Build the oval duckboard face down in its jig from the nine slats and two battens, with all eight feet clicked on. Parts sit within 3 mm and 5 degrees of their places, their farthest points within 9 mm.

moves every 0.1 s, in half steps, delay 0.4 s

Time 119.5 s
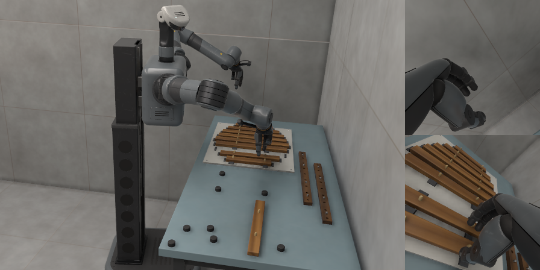C522 R568686662501600501536499593041t516518623i526575625m506575625r487540563e509599576 L556661833500600500473500404040t517482624i526425624m506425625r487460566e462585811

R517502389500538500500
R510502387500538500500
R501502390500538500500
R494502390500538500500
R488502389500538500500
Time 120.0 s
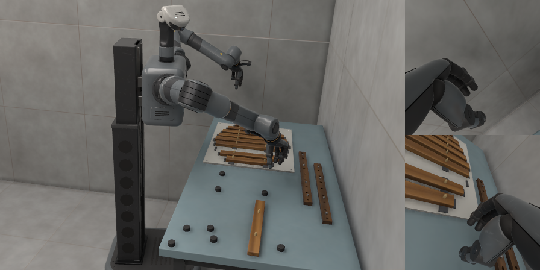C522 R578687633502600500566499575041t517518623i526575625m506575625r487540567e495599570 L556661833500600500473500404040t517482624i526425624m506425625r487460566e462585811

R478502392500538500500
R472502392500538500500
R464502394502538499500
R459502397502538499500e445494505
R451502399500536500500
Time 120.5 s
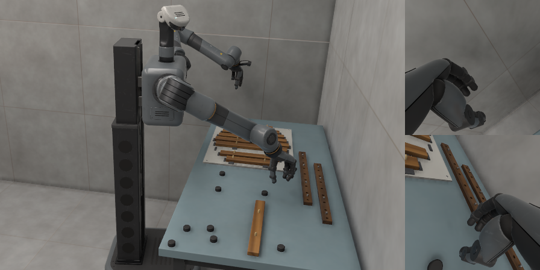C522 R578687603502600500588498547041t517518623i526575625m506575625r487540567e480597568 L556661833500600500473500404040t517482624i526425624m506425625r487460566e462585811

R448500402499536498500
R442502404500534500500
R440504411500532500500
R438508418500530500500e460498511
R451512435500524500500e469504507
